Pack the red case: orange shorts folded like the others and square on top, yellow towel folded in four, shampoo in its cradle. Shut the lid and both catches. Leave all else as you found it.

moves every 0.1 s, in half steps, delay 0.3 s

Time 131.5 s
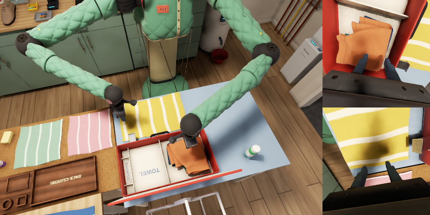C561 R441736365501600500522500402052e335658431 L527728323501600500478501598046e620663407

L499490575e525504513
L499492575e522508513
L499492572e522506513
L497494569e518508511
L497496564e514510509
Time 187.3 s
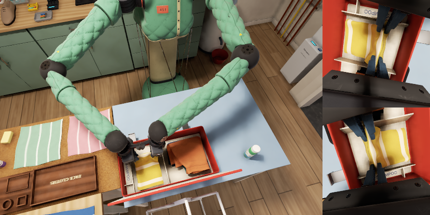C561 R464734304525596493522487403008e364673402 L484734309481597483479513597008e591655398

R506454473490500501500 L509454474492500497500
R508456472492500499500e523490480 L510456472490500498500
R508460472490500498500 L510460475490500498500
R508460472489500499500 L510460475490500498500
R506464473489502499500 L509464474490500498500
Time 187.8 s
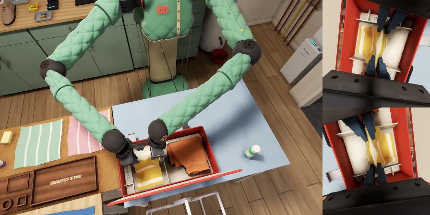C561 R466724298527595486522480404008e366671400 L485723302483595476479520596008e590648397

R506466473490502498500 L510466472490500498500
R508466472490502498500 L510466472490500498500e473494497
R508468472492500499500 L510468472490500498500
R508470472490500501500 L510470472492500497500
R508478472490502498500 L510478475492500497500
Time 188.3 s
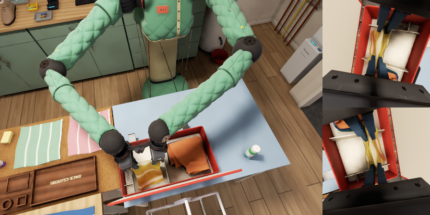C561 R467714290529593479521472406008e368668398 L487714294484594468479528594008e589643397

R508482472490502498500 L509480476490500498500
R507488475492502499500 L509486476490502498500
R506492476492502499500 L509492476492502497500
R506492476493500498500 L510494478493500498500
R506494476493500498500 L510494478493500498500
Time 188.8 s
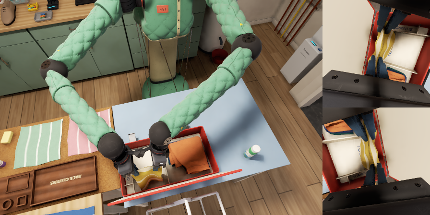C561 R469709281530591472521465409008e372666395 L489708286485591462479535591008e587640397

R507494478493502501500 L510494478493500498500
R507494481493502501500 L508494482495500497500
R505494485 L507496486495500497500e463514498
R504496489 L505496490e465514493
R502496496497502500500
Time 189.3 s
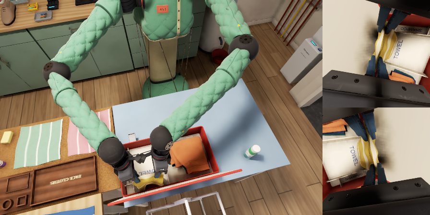C561 R471707274531589467520460411008e375667393 L490707278486589457480540590008e584641396

L503496503
hold
hold
hold
hold
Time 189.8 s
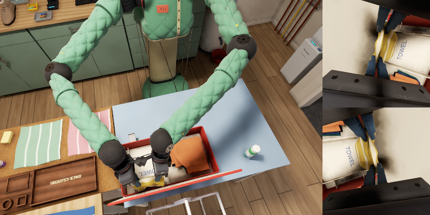C561 R472707271531588465520458411008e377667392 L491707276487589456480542589008e582640396

hold
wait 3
R500502503 L503500503
R500506503 L503506503
R500512503 L504510505
R501514504 L504512505
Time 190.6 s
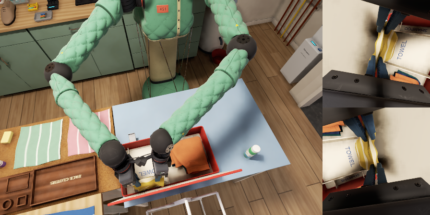C561 R472707271531588465520458411008e377667392 L491707276487589456480542589008e582640396

R501512504 L502512506
R500510506 L501510507
R499508511500500500500 L502508511
R496506517501500502500 L500506518501500502500
R496504522504500502500 L498504525504500502500
